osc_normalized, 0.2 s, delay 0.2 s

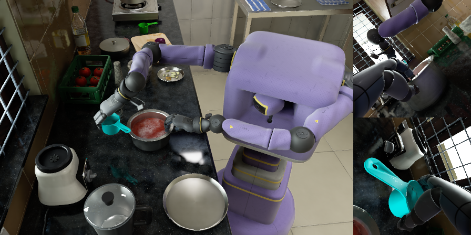R 526 -548 137, -17 -28 -94, 83 -56 2, 71, tips 16 -2 106, 26 84 106, 7 84 106. L 410 -355 73, 16 -61 -78, -20 75 -63, 2, tips 17 -30 105, 26 -48 106, 7 -48 106. Camera 1177 43 899, -68 -32 -66, -43 90 0

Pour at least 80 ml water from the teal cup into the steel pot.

[-0.073, 0.217, 0.003, -0.002, -0.004, -0.135, -0.36, 0.000, 0.000, 0.000, 0.000, 0.000, 0.000, 0.000, 0.000, 0.000, 0.000, 0.000, 0.000, 0.000, 0.000, 0.000, 1.00, 0.000, 0.000, 0.000, 0.000, 0.000, 0.000, 0.000, 0.000, 0.000]
